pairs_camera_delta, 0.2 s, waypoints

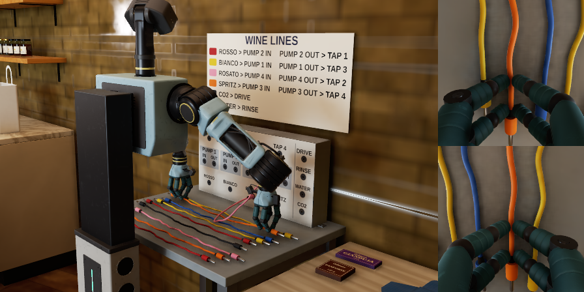R 162 276 1739, -1 98 21, 73 -14 67, 1, tips 19 -8 132, 19 9 132, -19 10 131, -19 -8 131. L -159 201 2076, 0 98 21, -74 14 -66, 1, tips 19 8 132, 19 -9 132, -19 -9 131, -19 9 131. Base. Camera 663, 1 -98 -21

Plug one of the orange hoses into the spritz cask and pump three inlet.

R: position x=-27 y=-26 z=-30 rotation rx=-1.0 ry=-0.2 rz=+1.0 grip=-1 thumb thumb_x=+0 thumb_y=+11 thumb_z=-5 index index_x=+0 index_y=-14 index_z=-6 middle middle_x=+0 middle_y=-12 middle_z=-5 ring ring_x=+0 ring_y=+12 ring_z=-5 | L: position x=-25 y=-26 z=-30 rotation rx=-1.0 ry=-0.2 rz=+1.0 grip=-1 thumb thumb_x=+0 thumb_y=-9 thumb_z=-4 index index_x=+0 index_y=+11 index_z=-5 middle middle_x=+0 middle_y=+10 middle_z=-4 ring ring_x=+0 ring_y=-9 ring_z=-4 | base forward=+0 left=+0 turn_left=+0.0
